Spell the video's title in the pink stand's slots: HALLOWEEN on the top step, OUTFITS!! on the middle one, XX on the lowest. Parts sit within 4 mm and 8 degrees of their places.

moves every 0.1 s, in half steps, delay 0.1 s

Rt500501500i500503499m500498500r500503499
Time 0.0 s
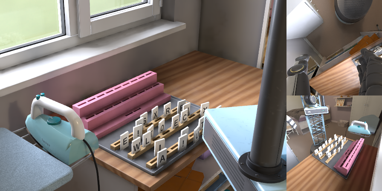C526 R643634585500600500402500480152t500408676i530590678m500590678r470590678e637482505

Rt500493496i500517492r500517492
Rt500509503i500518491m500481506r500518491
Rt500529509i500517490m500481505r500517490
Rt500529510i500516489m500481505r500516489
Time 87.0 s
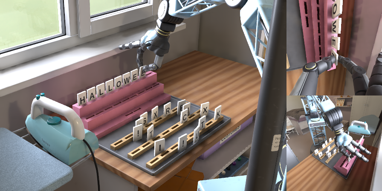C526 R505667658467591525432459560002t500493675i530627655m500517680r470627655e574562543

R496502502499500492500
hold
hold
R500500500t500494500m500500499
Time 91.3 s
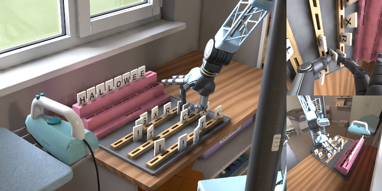C526 R548690618471590533440456567019t500479676i530627655m500521679r470627655e601541527

hold
Rt500512498m500492499
hold
Rm500492499
Rt500506499m500492499
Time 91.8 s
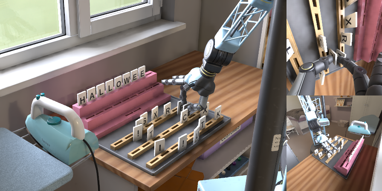C526 R548689618471590533440456567006t500487675i530627655m500516678r470627655e601541527

Rt500508498m500492498
Rt500510497m500491498
Rt500512496
Rt500512496
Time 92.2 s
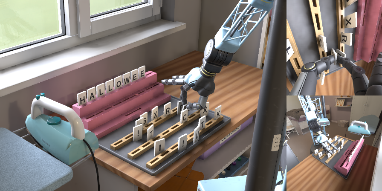C526 R548689618471590533440456567002t500490675i530627655m500515679r470627655e601541527

Rt500511495
hold
hold
R500484500
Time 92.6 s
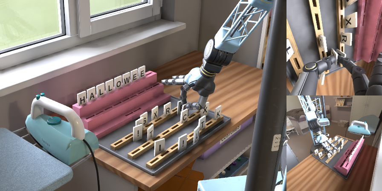C526 R548689618471590533440456567002t500492675i530627655m500517680r470627655e601541527

R501464502
R498434505
R495416509500498500500
R486404523501496502500
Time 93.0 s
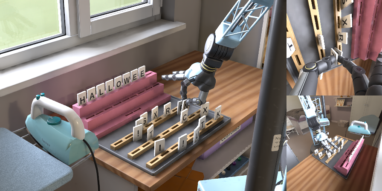C526 R548683619471590533440456567002t500492675i530627655m500517680r470627655e600537523

R476406540500494504500
R463420561498492505500
R452436576498490505500e486520528
R443456587500490506500
